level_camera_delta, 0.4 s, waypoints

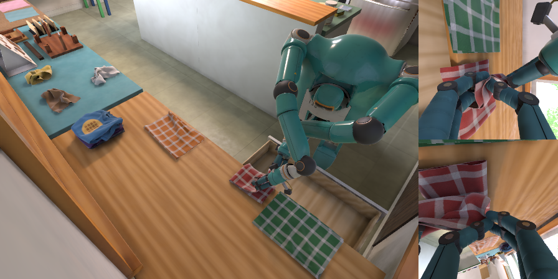R 195 896 559, -59 79 19, -62 -28 -73, 0, tips 0 -1 141, 12 4 145, -12 8 145. L 275 904 607, -46 54 -71, -49 -82 -31, 0, tips 0 3 142, 12 -7 144, -12 -4 145. Base. Camera 1761, 0 74 67, 100 0 0

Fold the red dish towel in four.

R506520491500500500500t500517489i500484490m500480490 L509520492508490509500t500480487i500518491m500517490 B500500500
